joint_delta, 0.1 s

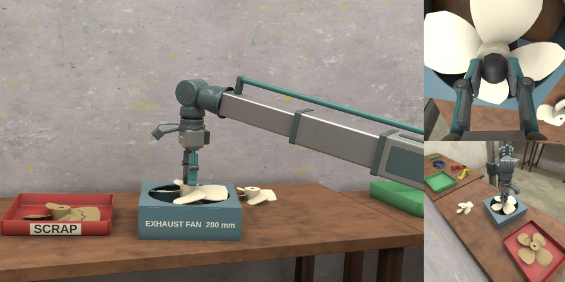R joints 53 100 186 186 0 -100 129, 548 -652 132, 0 -1 -100, -2 -100 1, 33. Torso joints 565. Base. Camera 1110 935 524, -36 -92 -17, -93 36 4

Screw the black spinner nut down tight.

R500500500500504500755467 B500500500
